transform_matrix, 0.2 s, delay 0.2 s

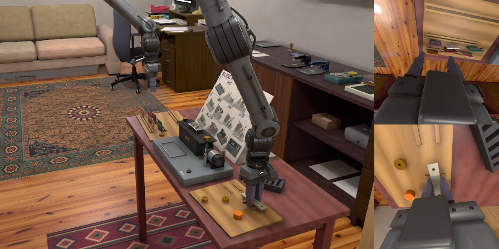R 195 -432 31, 0 0 -100, 100 -1 0, 21. L 267 398 171, 0 0 -100, -27 -96 0, 59. Base. Camera -540 -1175 718, 50 77 -39, 84 -54 1
right matrix: 0.011 1.000 0.001 0.195 1.000 -0.011 0.001 -0.432 0.001 0.001 -1.000 0.031; gripper: 0.021
left matrix: 0.962 -0.272 -0.002 0.267 -0.272 -0.962 -0.001 0.398 -0.002 0.001 -1.000 0.171; gripper: 0.059
base: 0.000 0.000 0.000

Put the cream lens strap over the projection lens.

right matrix: 0.186 0.983 0.002 0.196 0.983 -0.186 -0.002 -0.418 -0.002 0.002 -1.000 0.072; gripper: 0.016
